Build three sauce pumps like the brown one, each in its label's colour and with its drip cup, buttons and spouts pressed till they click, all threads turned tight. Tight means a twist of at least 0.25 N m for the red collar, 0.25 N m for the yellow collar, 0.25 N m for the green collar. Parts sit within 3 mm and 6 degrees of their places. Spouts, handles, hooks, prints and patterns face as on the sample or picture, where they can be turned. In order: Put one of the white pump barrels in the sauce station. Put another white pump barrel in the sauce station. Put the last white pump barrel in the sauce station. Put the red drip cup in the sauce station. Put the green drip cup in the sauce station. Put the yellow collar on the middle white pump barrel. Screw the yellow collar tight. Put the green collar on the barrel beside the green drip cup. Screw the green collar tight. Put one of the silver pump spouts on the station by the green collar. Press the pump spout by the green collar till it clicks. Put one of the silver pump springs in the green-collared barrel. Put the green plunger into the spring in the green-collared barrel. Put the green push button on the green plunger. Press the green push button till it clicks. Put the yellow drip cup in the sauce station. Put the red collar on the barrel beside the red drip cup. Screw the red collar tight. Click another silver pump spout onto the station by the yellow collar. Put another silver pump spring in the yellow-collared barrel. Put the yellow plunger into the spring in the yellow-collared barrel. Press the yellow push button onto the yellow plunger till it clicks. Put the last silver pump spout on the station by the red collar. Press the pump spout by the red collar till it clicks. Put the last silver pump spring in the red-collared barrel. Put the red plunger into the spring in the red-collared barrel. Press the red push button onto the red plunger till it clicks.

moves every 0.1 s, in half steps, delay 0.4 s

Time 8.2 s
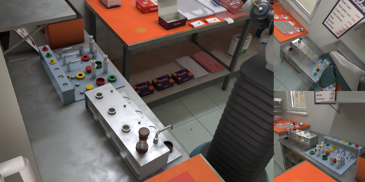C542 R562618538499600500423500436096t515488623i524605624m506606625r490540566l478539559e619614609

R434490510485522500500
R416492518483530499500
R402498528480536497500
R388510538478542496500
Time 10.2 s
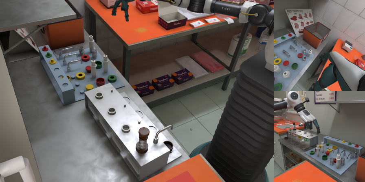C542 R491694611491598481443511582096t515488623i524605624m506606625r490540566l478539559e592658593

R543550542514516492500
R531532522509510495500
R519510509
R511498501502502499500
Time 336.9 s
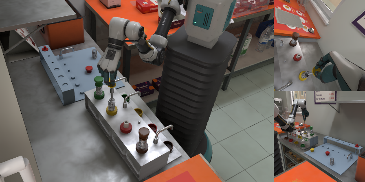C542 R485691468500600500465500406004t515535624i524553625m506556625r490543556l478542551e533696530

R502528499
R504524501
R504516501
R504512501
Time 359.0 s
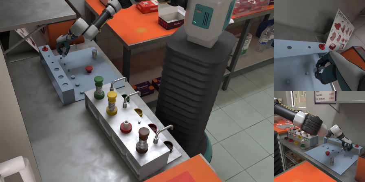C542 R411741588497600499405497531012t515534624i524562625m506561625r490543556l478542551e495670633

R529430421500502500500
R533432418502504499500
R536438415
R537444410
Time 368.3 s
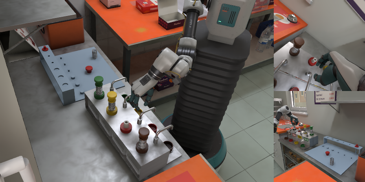C542 R516707453500600501415500448026t515526625i524567626m506567625r490540566l478539560e571696527

R502496501500460500500
R502498501498460501500
R502500501498462501500
R502498501500462500500
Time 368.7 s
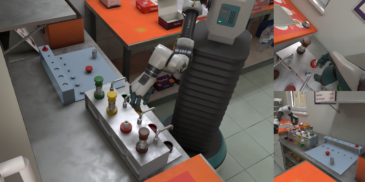C542 R516707453500600500432500426026t515526625i524567626m506567625r490540566l478539560e567698530

R502498501500462500500
R502498501500462500500
R502500501500462500500
R501500502500460500500
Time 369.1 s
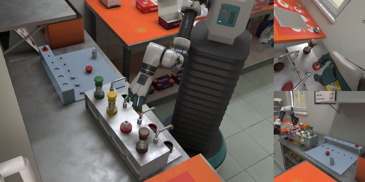C542 R516708453500600500455500411026t515526625i524567626m506567625r490540566l478539560e562699532

R502504501499460498500
R502506501499462498500
R502510501498462501500
R502514501498460501500
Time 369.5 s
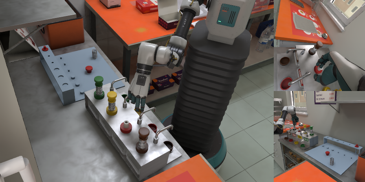C542 R516708453499600500481500402026t515526625i524567626m506567625r490540566l478539560e556698534

R502522501500460500500
R502530501500462500500
R502534501500468500500
R502534501500474500500
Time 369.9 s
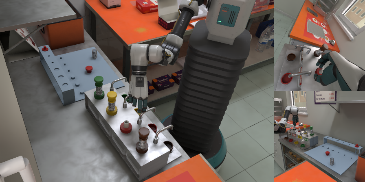C542 R516711453500600500509500400026t515526625i524567626m506567625r490540566l478539560e550697536

R502524501500484500500
R502510501500492500500
hold
R502496501
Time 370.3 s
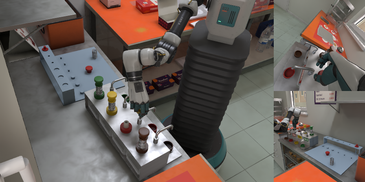C542 R515718453500600500534500406026t515526625i524567626m506567625r490540566l478539560e547695536

hold
R502498501
R502506501500496500500
R504518501500492500500t500501500i500499500m500499500
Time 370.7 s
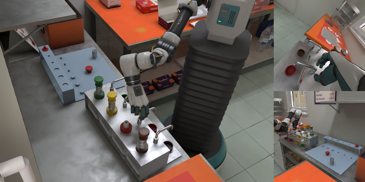C542 R515720453500600500539500408026t515526625i524567626m506567625r490540566l478539560e547694536

R502526501
R504526501t500506500i500495500m500495500
R502518501t500506500i500495500
Rt500506500i500494500m500495500
R503500503t500506500i500494500m500495500
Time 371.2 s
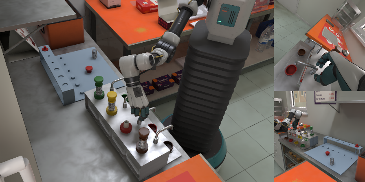C542 R515723453500600500542500409025t515527625i523567626m506567625r490540566l478539560e547695536

Ri500495500m500495500
Rt501504499i500497499m500499500
R502498501500498500500t502508497i499496498m500499498r500500498l501500499
Rr500500497l501500498
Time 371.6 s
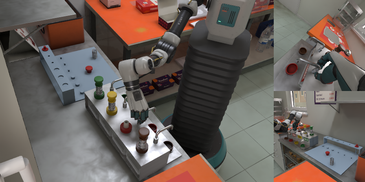C542 R515727453500600500542500409013t515533625i524561626m506561625r490540566l478539560e547695536

Rt501508498i499494499m500496499l500500497
Rt501508498m500495499r500500497
Rt501509498i499494499m500494499l500500498
Rt501510497i499495498m500494498r500501498l500501498
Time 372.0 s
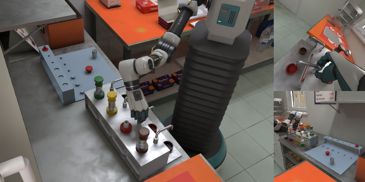C542 R516727453500600500543500410007t515537624i524558625m506559625r490540565l479539559e547695536

R502498501500508500500t501511496i499494497r500501498
R502500501500522500500t501513496i499494498m499493497r500501498l500501498
R505498503500524500500t501514495i499493498m499492496r500501498l500501498
R505498503500514500500t502514495r500501497l500501498
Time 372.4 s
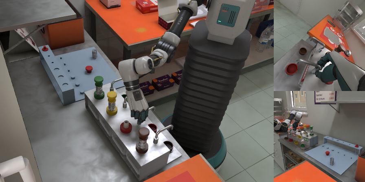C542 R516726453500600500543500410005t515538624i524557626m506559626r490540562l478540556e547695536

Rt502512496l500501498
Rt502510496i499495498m500493497r499501498
Rt502509497i499496498l501500499
Rt502508498i499497499m500494498r500501499
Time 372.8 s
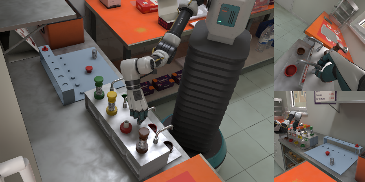C542 R516726453500600500532500405003t514539624i524556625m506559626r490542559l478541553e549698538

R502502501t502510497i498496499m500493497
R502506501t502512496i498495498l500500499
R502510501t502511496
R504514501t502509497i499496498m500494497
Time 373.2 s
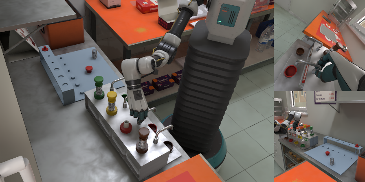C542 R516726453500600500531500405004t515538624i524556625m506559625r490543557l478542552e549698538

Ri499496499
Rt502512496i499494499m500493497
Rt502516494i499492498m500491496
hold
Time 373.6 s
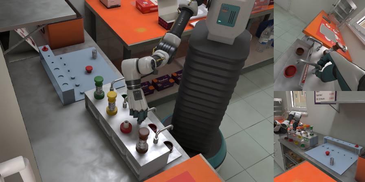C542 R515727452500600499531499405004t515538624i523556625m506559625r490543556l478542551e549698538

Rt502514495i498494497
Rt502512496i498495498m499492497
Rt502511496i499496498m499493497
R503512503502504499500
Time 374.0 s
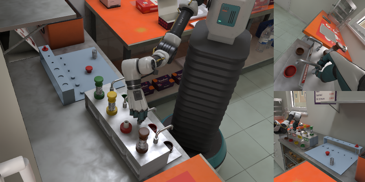C542 R515727452500600499531499405003t515538624i524555625m507559625r490543556l478542551e549698538

R503512503502508499500t503512496i499495498m500492496
R503512503502508499500t503515495i498493498m500491496
Rt504518494i498492498m499489495
Ri498492497
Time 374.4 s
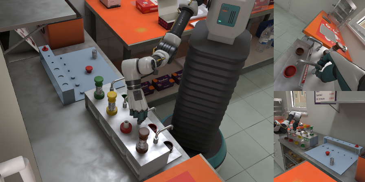C542 R515727452500600499531499405003t514538624i524556625m506559625r490543556l478542551e549698538

Rt503516494
Rt503513495i498494497m500492496
Rt503509497i499495498m500494497
R505516503
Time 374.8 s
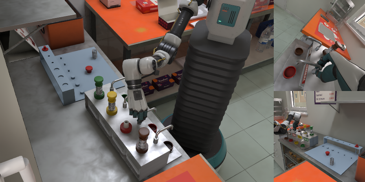C542 R515727452500600499527499404003t515539624i524556625m506559626r490543556l478542551e549699538

R505520503t503512496i499494498m500492496
R505524503t503514495i498493498
R505526503t503515495i498492498m500491496
Rt502516495m500492497
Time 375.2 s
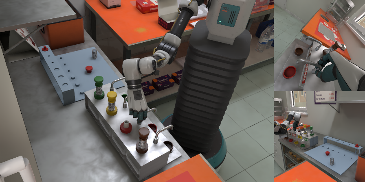C542 R515727452500600499527499404003t515539624i524556625m506558625r490543556l478542551e549699538

Ri498493497
R505526503t502514495m500493497
Rt501511496i499495498m500495498
R505526503504500499500t501509497i499496499m500496498
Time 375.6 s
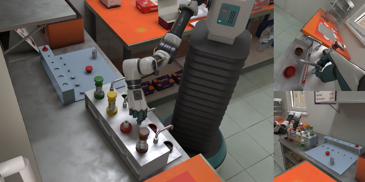C542 R515727453500600498527498404003t515538624i524555625m506557625r490543556l478542551e550699538

Rt501510497
Rt502513496i499494498m500494498
R504516501t501506498i499497499m500497499
R504502501t500499500i500500499m500499500
R504494501t500498500i500502500m500502500
R504492501t500496500i500504500m500505500
R505492503t500490500i501511501m500510500r500499502l500499501
R505492503t501489500i500512500r500500504l501497503
